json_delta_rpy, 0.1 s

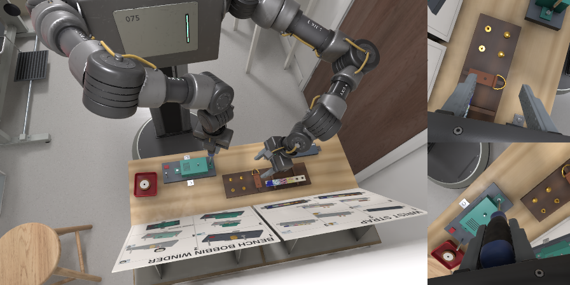R 391 98 177, 0 0 -100, 53 85 0, 29. L 461 266 93, 2 -42 -91, -100 -3 -1, 60. Base. Camera 753 -26 1002, -41 15 -90, 24 97 5

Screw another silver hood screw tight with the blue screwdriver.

{"right": {"position": {"x": -0.5, "y": -0.1, "z": -2.1}, "rotation": {"roll": 0.0, "pitch": 0.1, "yaw": -3.2}, "grip": 0.01}}
